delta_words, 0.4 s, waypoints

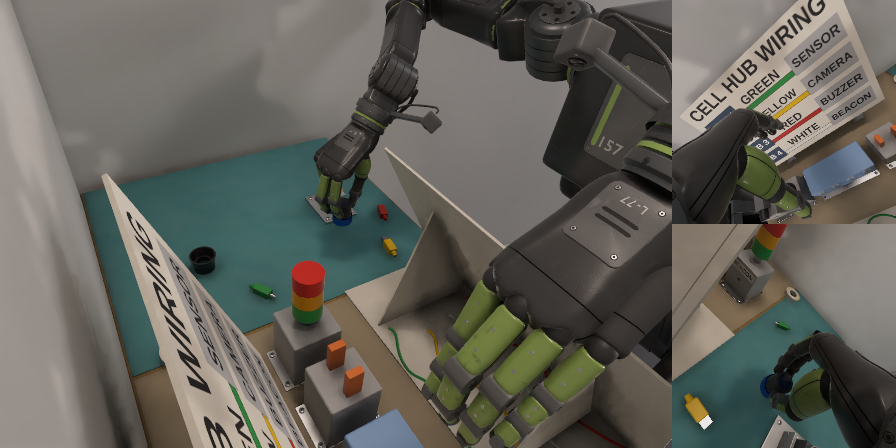R 42 499 651, 0 100 0, -74 0 -68, 21, tips 15 28 124, 24 64 125, 6 64 126, -10 43 56, -22 41 51. L 133 266 190, 0 100 0, 87 0 50, 96, tips 15 12 123, 21 -106 124, 4 -106 125, -13 -107 122, -28 -104 102. Base. Camera 588, 4 64 77, 100 -6 0

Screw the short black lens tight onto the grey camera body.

R left 15 up 37 away 85 cw 8 close 15t502522493i498490497m500489495r500500500l500500500 L right 0 tipaway 0 B500500500
